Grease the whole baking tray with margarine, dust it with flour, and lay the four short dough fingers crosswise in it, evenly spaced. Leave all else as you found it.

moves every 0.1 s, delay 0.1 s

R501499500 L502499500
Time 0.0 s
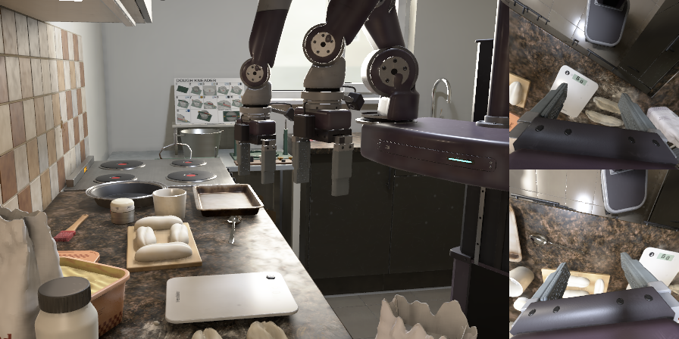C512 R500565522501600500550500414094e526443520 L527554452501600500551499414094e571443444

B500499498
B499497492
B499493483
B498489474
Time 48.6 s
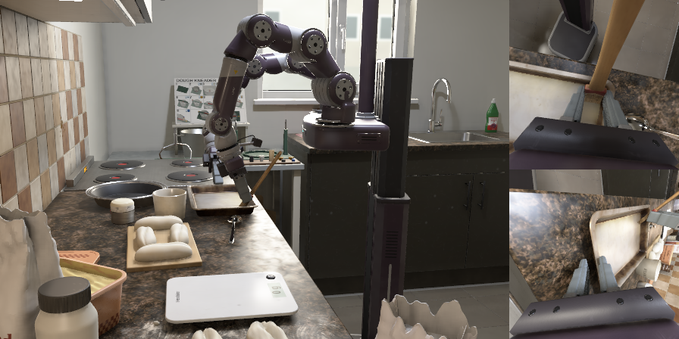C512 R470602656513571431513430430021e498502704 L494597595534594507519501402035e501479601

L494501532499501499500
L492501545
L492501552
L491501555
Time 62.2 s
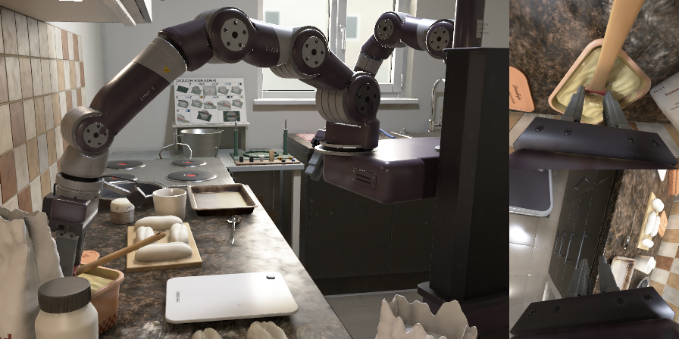C512 R542581597452578460440438450020e594478590 L424585433481598498507500400035e485490465

hold
L504499500
L507500501
L510500501
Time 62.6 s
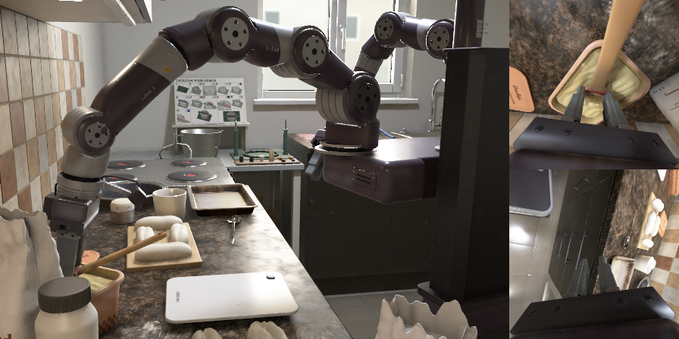C512 R542581597452578460440438450020e594478590 L426585433480598498507499400035e486489465

L512500501
L512499501
L511498501
L509495501
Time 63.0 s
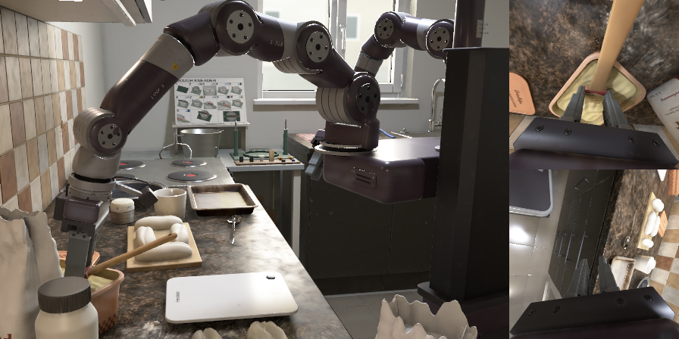C512 R542581597452578460440438450020e594478590 L430585433480598498507499400035e488486465

L507492500
hold
L502497500
hold
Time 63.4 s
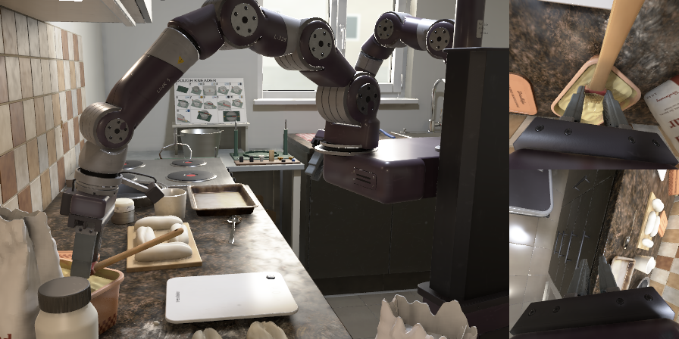C512 R542581597452578460440438450020e594478590 L431584433481598498507500400035e489484465

hold
L502485501
L504472505500501500500
L511472520500505498500
L519481536499508496500
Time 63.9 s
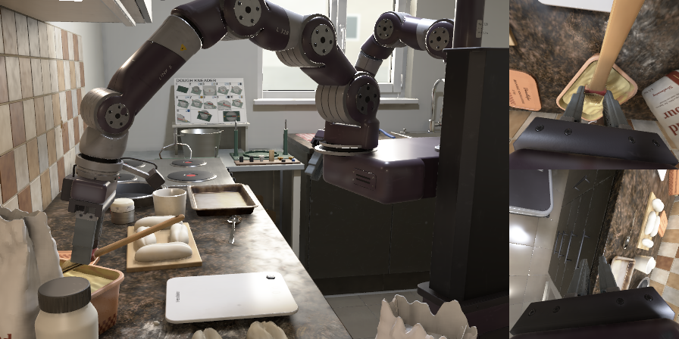C512 R542581597452578460440438450020e594478590 L433576437481598498504499400035e492477468

L523489546499510496500
L525494550499511495500
L526496551499511495500
L526496550499511495500
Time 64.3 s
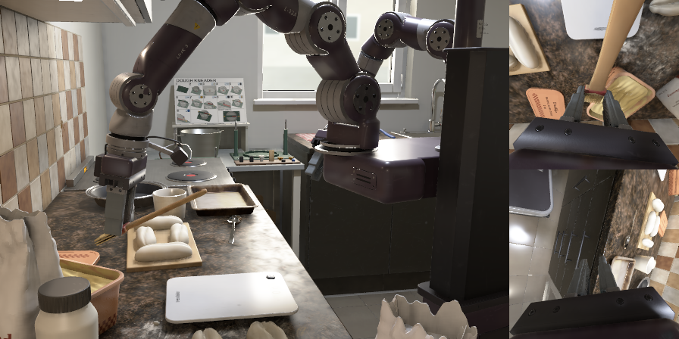C512 R542581597452578460440438450020e594478590 L443572457486599498489496401035e496467479

L526496550499511495500
L526496550499511495500
L526496551499511495500
L526496551500511495500
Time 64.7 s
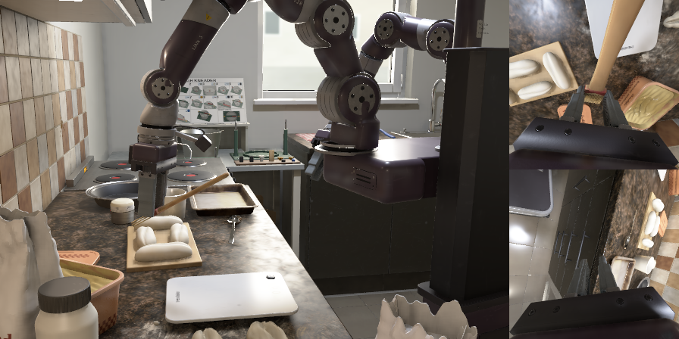C512 R542581597452578460440438450020e594478590 L453571478492600497474495404035e501460491

L526496551500511495500
L526496551499511495500
L527496550499511495500
L526496550500511496500
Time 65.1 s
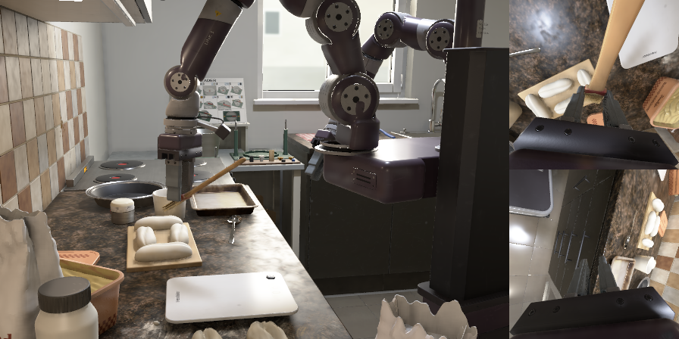C512 R542581597452578460440438450020e594478590 L464569499498600495459495409035e506455503

L526496550500511496500
L526496550499511495500
L527496550499511495500
L526496551500511495500
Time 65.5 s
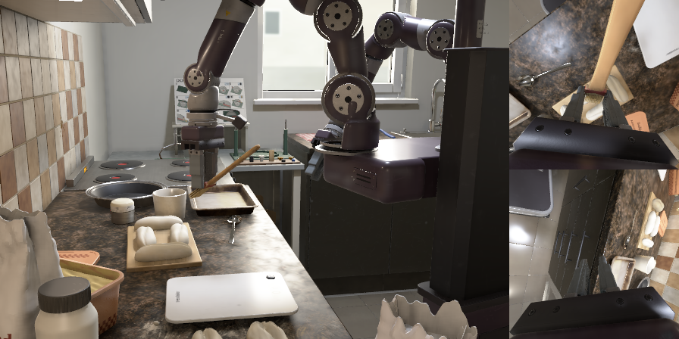C512 R542581597452578460440438450020e594478590 L474568520503600492444495417035e511453514

L527496550500511495500
L527495549500510495500
L526495548500510495500
L524496546500510495500
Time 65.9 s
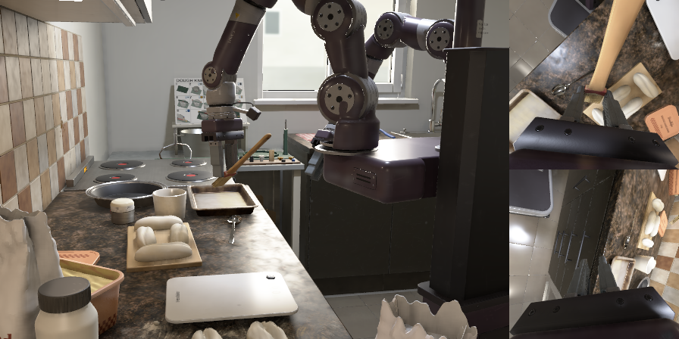C512 R542581597452578460440438450020e594478590 L485566541507599489432497426035e516453524

L521497540500509496500
L517497532500507497500
L513497523500505497500
L509498515500503498500
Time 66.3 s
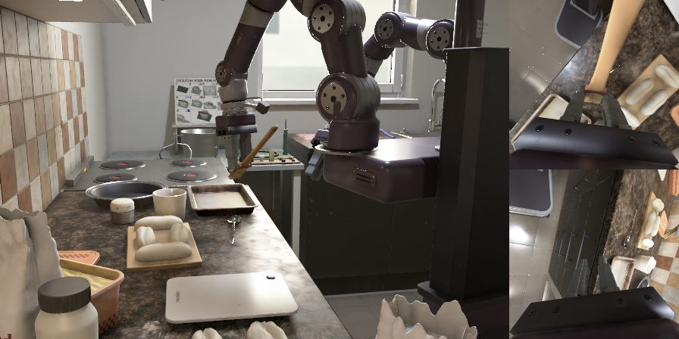C512 R542581597452578460440438450020e594478590 L492565555511598487424499435035e518454532

L506499507
hold
hold
hold
B501499501
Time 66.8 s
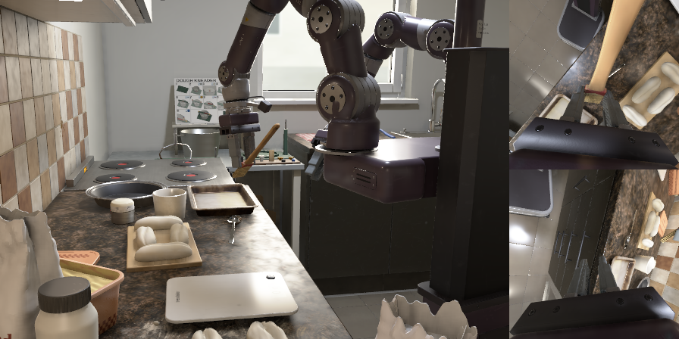C512 R542581597452578460440438450020e594478590 L493565557511598487424500435035e518455533

B504496504
L501499500 B508491509
B512487515
B516482520
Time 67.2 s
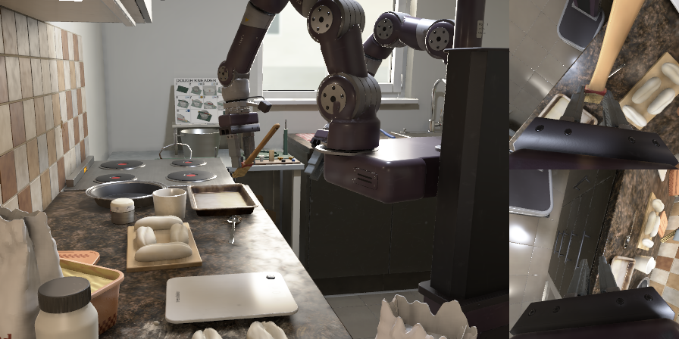C512 R541581599453579459441438448020e594478594 L493565558512598487426500433035e519455535

B521478524
B525473529
B529470533
B533466538
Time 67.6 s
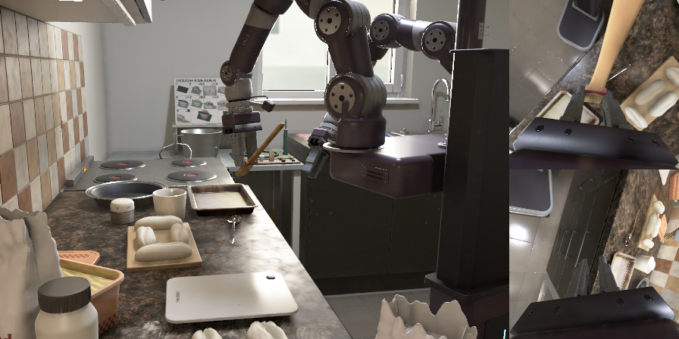C512 R540581607456578456445438444020e592478608 L495565562513598488431500428035e523455542

B536463541
B539460545
B542457548
B545455551
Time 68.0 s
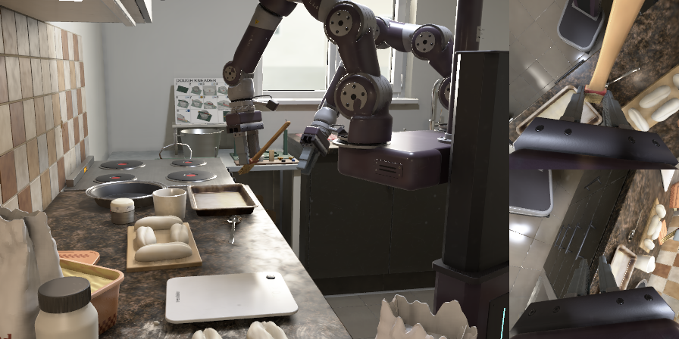C512 R536581620462578451452438438020e587478628 L497565570514598490440500420035e527455554

B548452554
B550450557
B551450558
B553448559
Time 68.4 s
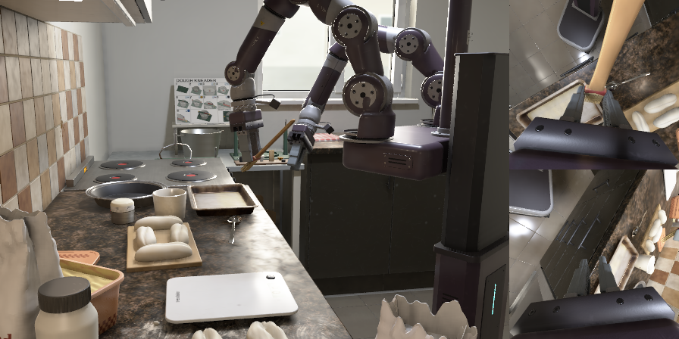C512 R529581636471578445463438431020e578478653 L499565581515598492454500411035e531455570

B552448559
B552447560
B554447561
B553447560
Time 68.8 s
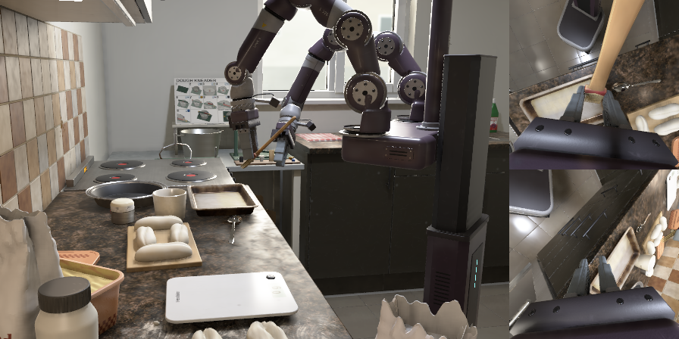C512 R516581654482578441478438425020e563478677 L498565594517599495473500404035e531455588

B552448558
B551449558
B549451556
B548452554
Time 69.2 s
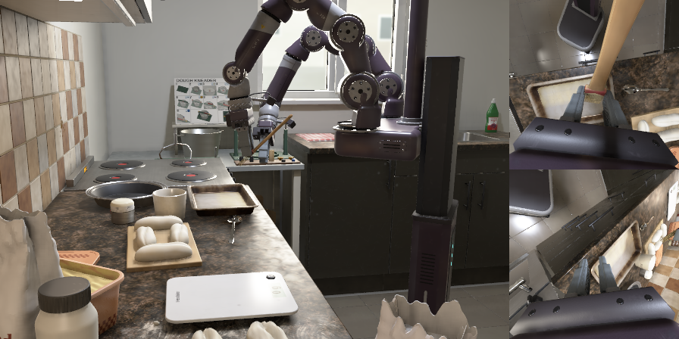C512 R504581666491578438489438422020e545478698 L495565604517598498487500401035e529455604

B545455551
B542457548
B539459545
B536463542
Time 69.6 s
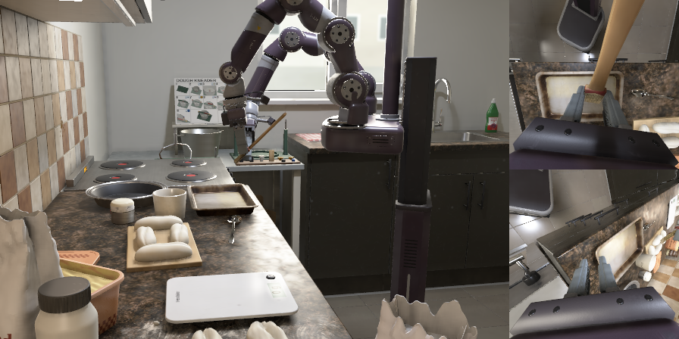C512 R491581676501578438501438422020e527478713 L491565612517598500502500400035e525455618

B533467537
B529470533
B525474529
B521478525
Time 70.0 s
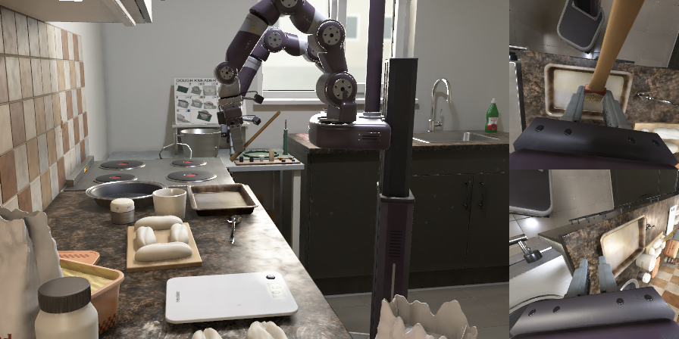C512 R480581682507578438509438422020e513478722 L487565618517598502513500401035e521455627

B517482520
B512487514
B508492509
B504496504
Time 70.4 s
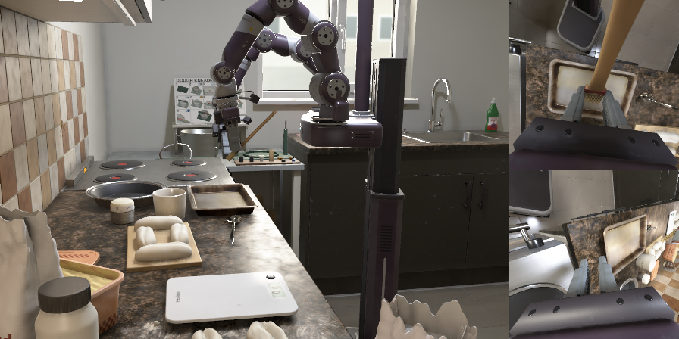C512 R475581684510578439513438423020e507478725 L485565621517598503518500402035e519454631

hold
hold
hold
hold
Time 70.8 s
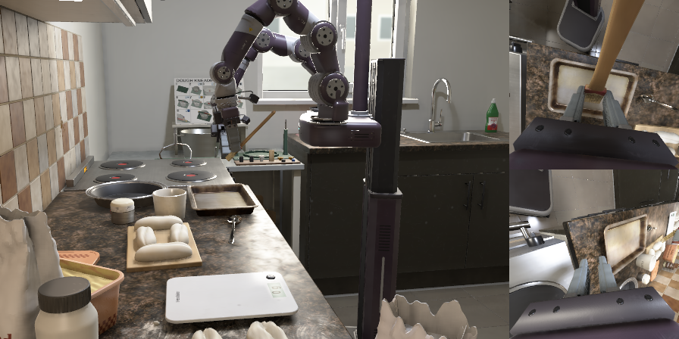C512 R475581684511578439514438423020e506478725 L485565621517598503519500402035e518455631

hold
R499503489499500500500
R498507474497500500500
R497511462496500499500
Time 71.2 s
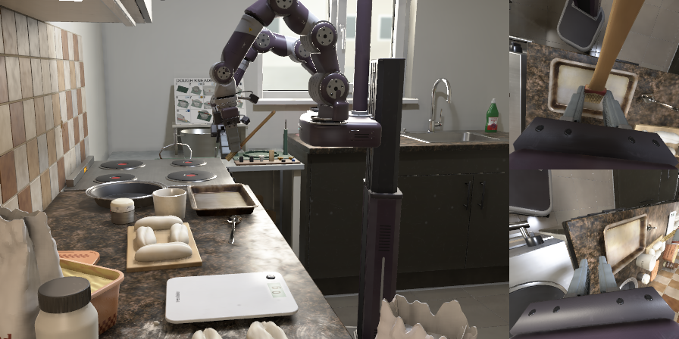C512 R474582680511578438514437423020e505480722 L485565621517598503519500402035e518455631

R496513455495500499500
R495516455495500499500
R496518460495500500500
R498521473496500500500
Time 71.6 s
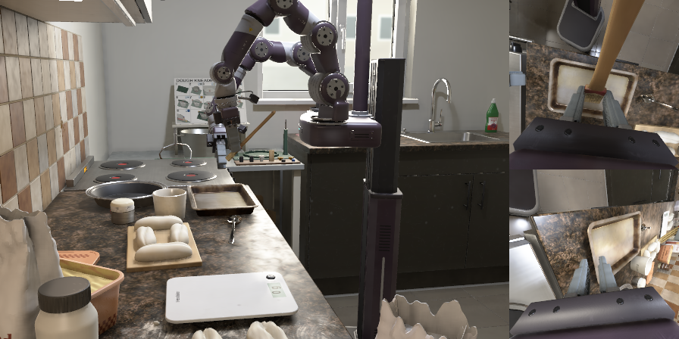C512 R472589662513574434513433427020e502491712 L485565621517598503519500402035e518455631

R499523486
R500519495
R501514499
R501507501
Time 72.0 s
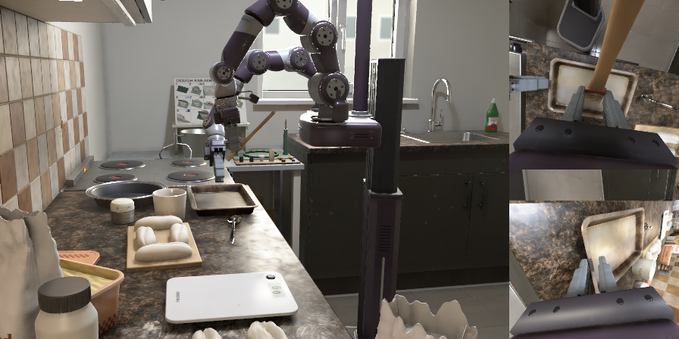C512 R471598656513572432513431429020e500500710 L485565621517598503519500402035e518455631

hold
hold
hold
R501500501
R500503502
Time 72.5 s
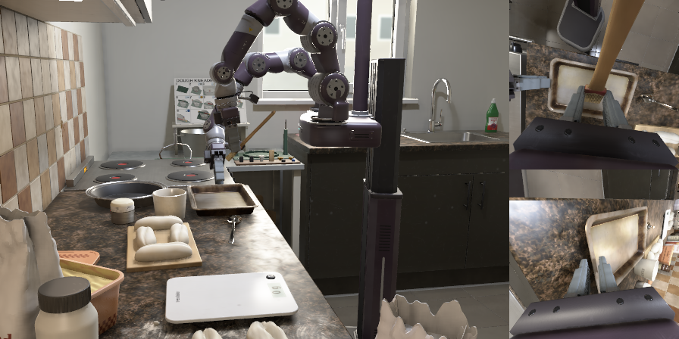C512 R471599656513572432513431429020e500500710 L485565621517598503519500402035e518455631

R500505502
R500505501
R501505501
R501505501
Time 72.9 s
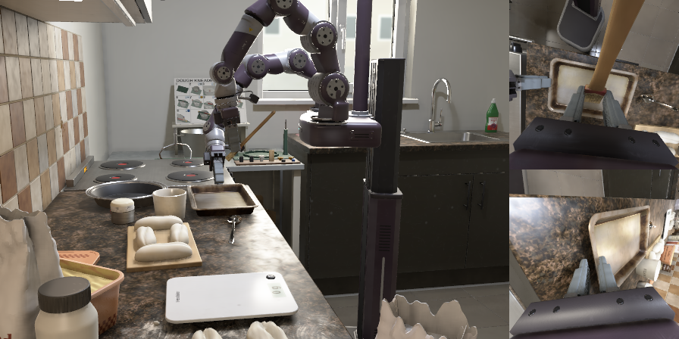C512 R470601657513572432513431429020e500503710 L485565621517598503519500402035e518455631

R501505501
R501506501
hold
hold
